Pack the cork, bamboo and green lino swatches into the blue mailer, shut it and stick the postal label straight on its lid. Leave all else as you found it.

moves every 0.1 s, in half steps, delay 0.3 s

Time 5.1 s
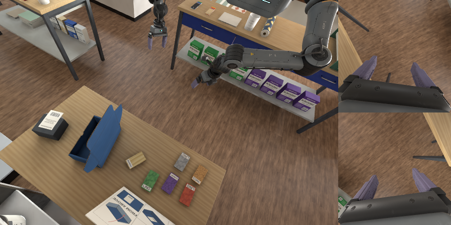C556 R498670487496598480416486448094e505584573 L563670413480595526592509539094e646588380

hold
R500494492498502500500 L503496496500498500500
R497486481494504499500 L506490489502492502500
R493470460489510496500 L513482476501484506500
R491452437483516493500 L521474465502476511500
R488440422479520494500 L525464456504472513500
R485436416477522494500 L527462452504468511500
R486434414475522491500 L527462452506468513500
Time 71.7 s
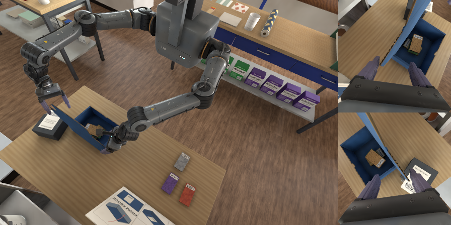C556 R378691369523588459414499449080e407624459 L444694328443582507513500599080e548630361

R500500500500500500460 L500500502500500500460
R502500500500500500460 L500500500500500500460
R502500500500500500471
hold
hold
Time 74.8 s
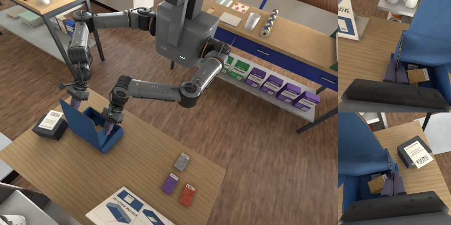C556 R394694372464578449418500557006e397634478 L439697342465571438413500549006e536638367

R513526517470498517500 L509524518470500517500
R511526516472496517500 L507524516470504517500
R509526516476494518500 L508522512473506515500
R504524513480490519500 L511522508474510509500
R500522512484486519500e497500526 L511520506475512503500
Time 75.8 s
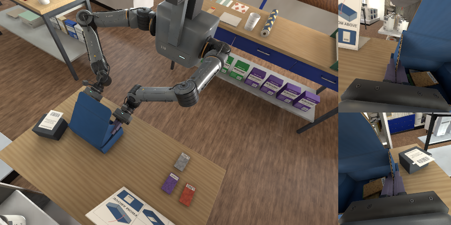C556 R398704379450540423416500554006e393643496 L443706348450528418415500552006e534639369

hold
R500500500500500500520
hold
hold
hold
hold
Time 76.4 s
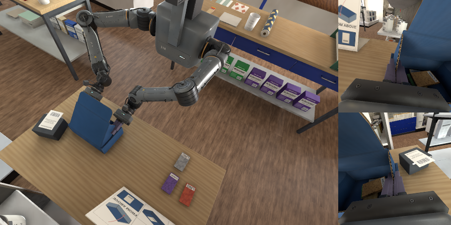C556 R397705379451537421415498552006e393643497 L443707348448525418416502554006e534638369

R500500500
hold
R504498509502500498500
R511496518507500495500
R518492534514498492500
R524486547520496490500
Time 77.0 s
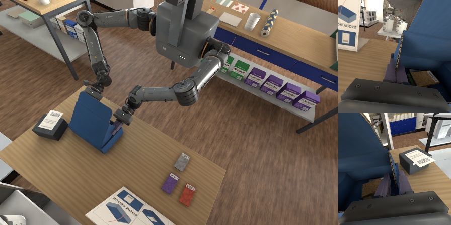C556 R397705379451537421415498552026e393643496 L443707348448525418416502554006e534638369

R515476550522492494500
R504468543518484499500
R493462535515476505500
R484456530513470508500
R483452525512466512500
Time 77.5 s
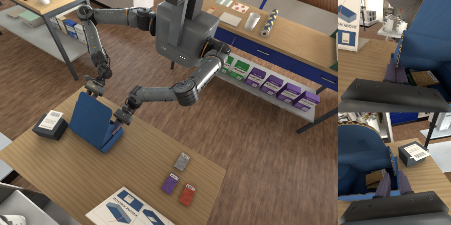C556 R402701388456550425413496549026e393640506 L443707348448525418416501554006e534638369

R486454520512466512500
R490454510510466512500
R493454503510466512534
R501452494512468512500
R507454485512468512500
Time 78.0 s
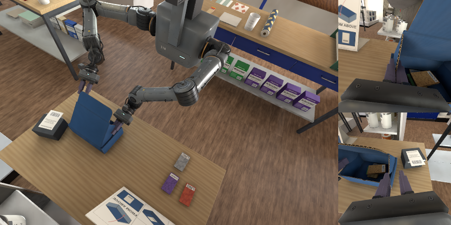C556 R399689396473557422404483522026e394634522 L443707348448525418416501554006e534638369

R513454474510466510500e496474469
R518454467510466510500e495466460
R519454463512468512500
R522458461512468512500
R526460458510468512500
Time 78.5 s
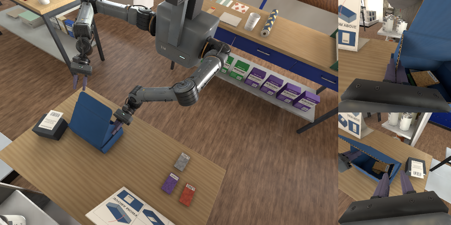C556 R400676393491563423405472488039e394629521 L443707348448525418416501554006e534638369

R529464457510468512500
R533470453512466512500
R538476450512466512500
R543482447510468512500
R547488446510468512500
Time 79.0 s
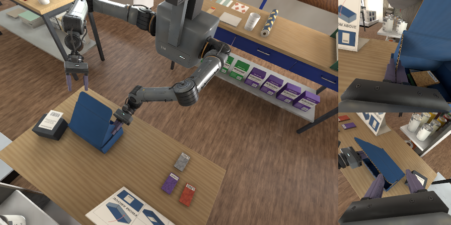C556 R406665382507570429417464456060e394620506 L443707348448525418416502554006e534638369

R547494446510468512500
R544494449510470512500
R534494462506478509500
R521498475505486505500
R508506489
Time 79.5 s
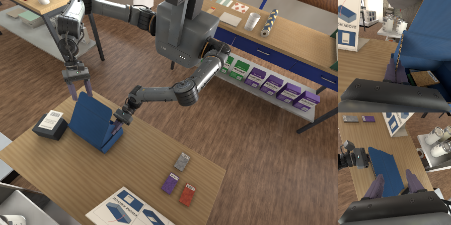C556 R418660367519579442440462429060e399611483 L443707348448525418416502554006e533638369

R503512496
R500524502
R502534502
R504536509
R507534516
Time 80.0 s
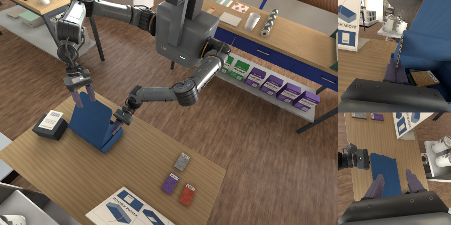C556 R423661361522582448451463421060e403608473 L443707348448525418416502554006e534638369

R512532521502500498500e491508515
R514534523
R512538521504500499500
R509546518
R506550511504500499500
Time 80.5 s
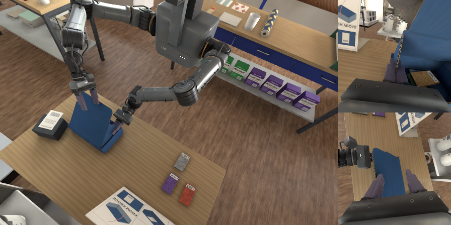C556 R424669364522582448451463421060e401612475 L443707348448525418416501554006e534638369

R500552502504500499500
R495550495502500498500
R492544488502500498500
R491540484502500498500 L500500500
R488538479502500498500
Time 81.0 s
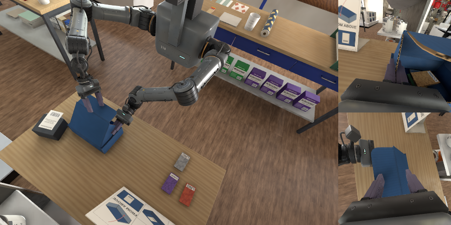C556 R427681368524584451450467420060e400616476 L443707348448525418416501554006e533638369

R484534475502500498500
R483528472502500500500
R483522472502500500500
R482522474
R487520481500502502500
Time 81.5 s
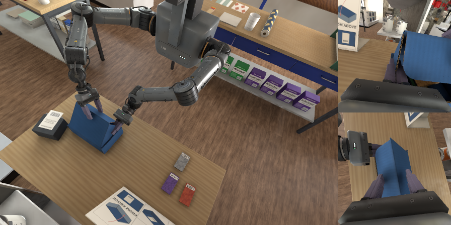C556 R425690364526584453449471419060e401621470 L443707348448525418416502554006e533638369

R491518492500502502500
R498516502504500499500
R502514509509500498500
R506508511511502496500
R508504512511502494500
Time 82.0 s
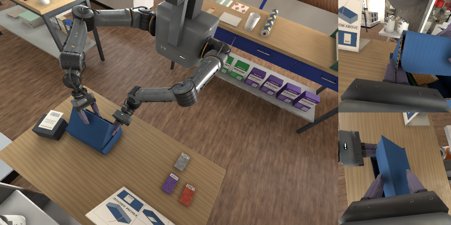C556 R422692359528585456449474418061e404621465 L443707346450525417415503552006e533640370

R506502509509500494500 L499498504502502500500
R505500507
R501500504502500498500
hold
R500500500
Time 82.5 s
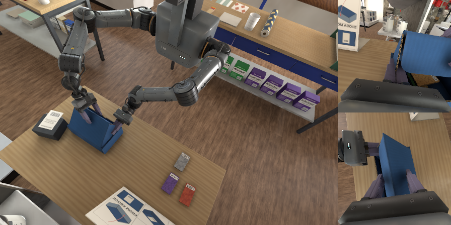C556 R423694362533588465447486416060e406621461 L443707348449526418416502554006e533638369

hold
L500500498500500502520
hold
hold
hold
hold
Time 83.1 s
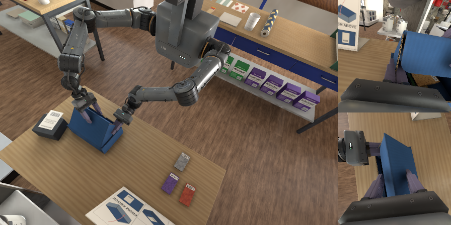C556 R423694362533588465447487416060e406621461 L443707348448526418416502554006e534638369

hold
hold
L502498509505500497500
L507494516509500496500
L517490528514500492500
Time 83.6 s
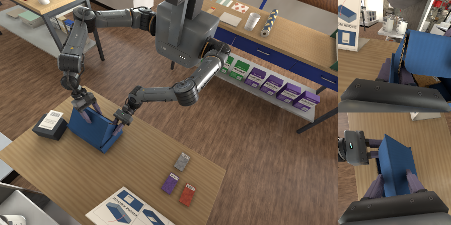C556 R423694362533588465447487416061e406621461 L444707347448525418416502554026e534638369

L526484537521500488500
R502510500498500502500 L530480536523502486500
R504512503493500505500 L534476527523506486500
R507518507489500506500 L540476505519514487500
R508522510484500509500 L544474482514522490500
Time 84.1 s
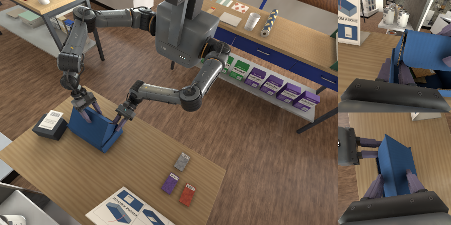C556 R423693362533588466447487416061e406620461 L448704354451540423416502554026e539643366

R504530513484502511500 L548470462510526492500
R508528512482500511500 L548474460510530492500
R508528512481500513500 L547472458510532492500
R508528512481500513500 L547472458507534493500
R506528511482500511500 L546472460507532493500
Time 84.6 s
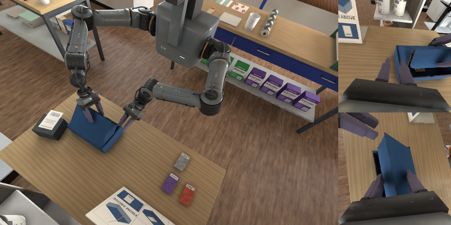C556 R425697364527585455449473418061e401624469 L458698352445555437425502567026e559636357

R506526509482500511500 L542474463507528493500
R504526509482500511500 L530482473505522497500
R504526509482498509500 L519490483504514499500
R504524509 L510496492
R506518509502500500500e500500500 L503498496e504498501
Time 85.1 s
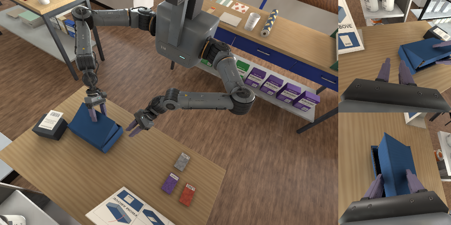C556 R426704367516577439454451426061e397629479 L470690340434563460449501586026e588626355

R508510512516500493500e505488487 Le500498500
R508506514525500484500e509484475
R508502512528500483500
R508504514528500483500
R508510512523500486500
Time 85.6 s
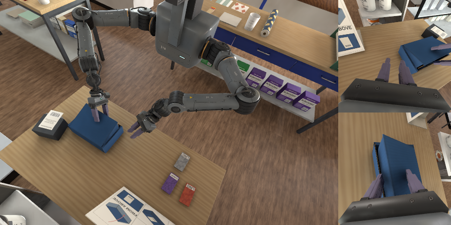C556 R428707369517578439454451426062e396632481 L472689338432564464453500588026e593626355

R506514509516500491500
R506518509511500494500
R506522509509500496500
R504522509509500496500
R505520507507500495500
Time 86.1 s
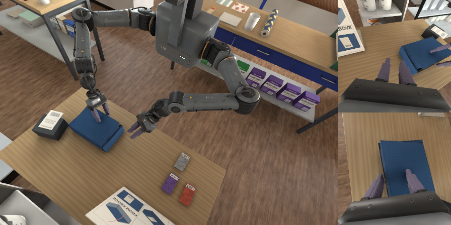C556 R429709372527585455449473418061e398629475 L472689338432564464453500588026e593626355

R503518505
R502516502502500498500
R502510502
R502508500
hold
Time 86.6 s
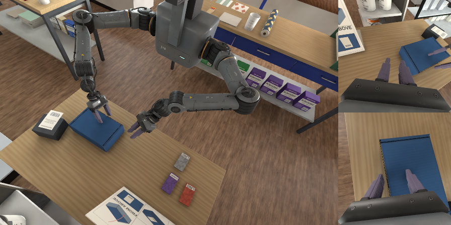C556 R430714373529586459448479417061e399631473 L472689338432564464453500588026e593626355

hold
hold
hold
L502500500
L504500501
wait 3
R502496500 L489502502500506500474
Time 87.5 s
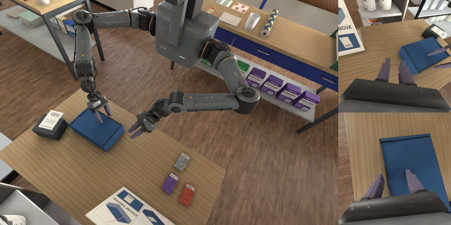C556 R430714373529586459448478417060e399631473 L472689339432564464453500588026e593626355

R502480502 L475504505500512500500
R500456502500500498500 L454506508500520502500
R493440503501504496470 L435508512499528504500
R488446512500508488500 L424508516499534504500
R483460523502514480500 L421508518499536504500
R480474531503518474500 L423510518499536506500e443510499
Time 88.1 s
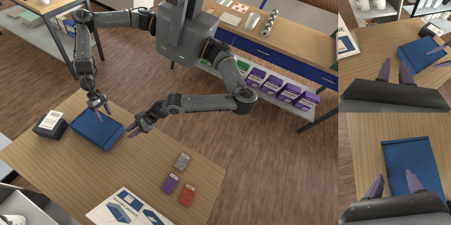C556 R430710374530587460448479417060e399629474 L467690340429564470461500592026e590627355

R478480532501520472500 L423512518501536506500
R475482534500522469500 L424510516499536504500
R475482536502522470500 L423508518499536504500
R475482536502520470500 L428510517499534504500
R475482534502520470500 L434510514499530504500
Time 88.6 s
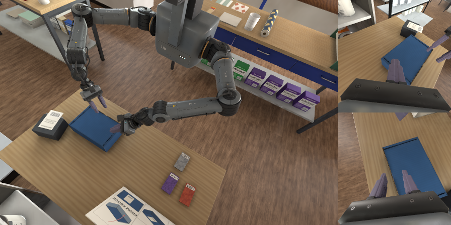C556 R426699380540580456434491425036e395629485 L445693344421561496494499600000e574631355

R473482534502520470500 L451506511499522504500
R473482534502522470500 L470504507500514502500
R475482534500522469500 L487502502
R474484532500520469500
R470486527501520472500 L500500500
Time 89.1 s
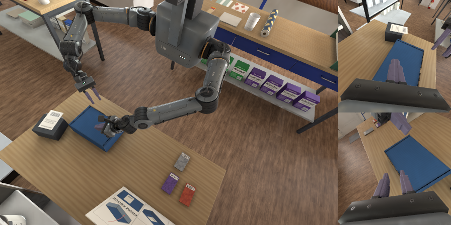C556 R419694390551568447421513440030e393634502 L427695349421558519523500597000e553635359

R469488525501522472500
R468490520502522470500
R464496516502520470500
R462498509502520470500
R460502505502522470500
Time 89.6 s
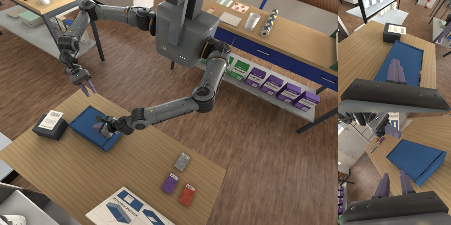C556 R411690398556552436417537458030e394638517 L425695349421558521526500597000e551635360

R459506500501522472500
R456510496501522472500
R455512491500522469500
R455512491500522469500
R453516491501522472500
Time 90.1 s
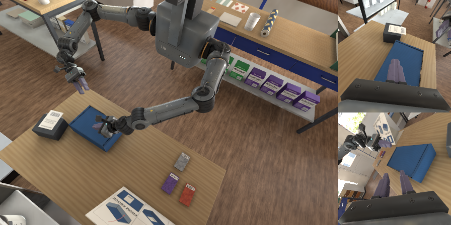C556 R400690401555537425425561475030e395641523 L425695349421558521526500597000e551635360

R453514491501522472500
R453514491502522470500
R451514491502522470500
R451516491501522472500
R451516491501522472500
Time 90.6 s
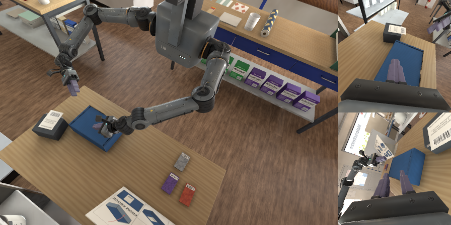C556 R389693399548524416439578488030e396647523 L425695349421558521526500597000e551635360

R451516491500522469500
R451516491500522469500
R453516491501522472500e503524484
R451514491501522472500
R453514491501522472500
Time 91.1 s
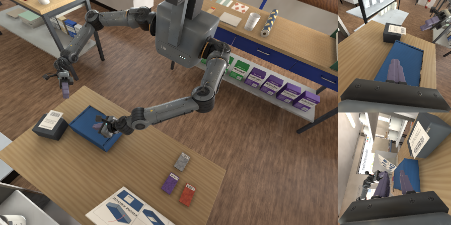C556 R373697396534512407466594500030e397655520 L425695349421558521526500597000e551635360

R456516494501520474500
R468512496502514480500
R478508496502510488500
hold
hold
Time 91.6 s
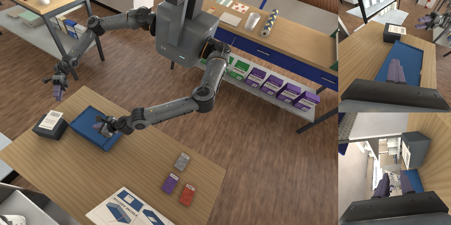C556 R360702394517506402493600505030e398662516 L425695349421558521526500597000e551635360

R500500502500500500500
hold
R500500500
R501506496
R502516490
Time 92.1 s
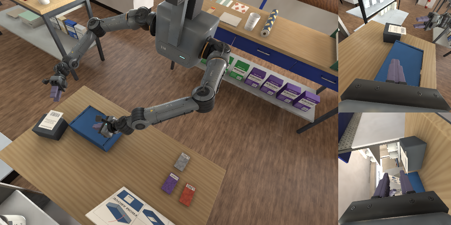C556 R358703394513506401499600506030e398663516 L425695349421558521526500597000e551635360

R503530482
R505540474
R506540471
R506534469
R504524468
